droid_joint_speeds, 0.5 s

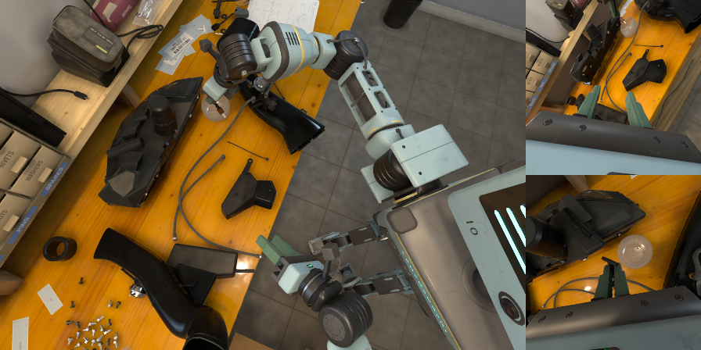R joints 112 98 -72 100 -102 87 57, 400 -653 1103, 36 -24 -90, -80 -58 -17, 6. L joints 110 5 -74 109 -124 55 -18, 407 -214 1164, 30 -82 -48, -63 20 -75, 45. Torso joints 446. Camera 452 -192 1770, -14 -27 -95, -92 39 3

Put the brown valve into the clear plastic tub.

[0.06, 0.08, -0.24, 0.06, -0.46, -0.18, -0.09, 1.00, -0.01, 0.00, 0.00, 0.00, 0.00, 0.00, 0.00, 0.59, 0.001]
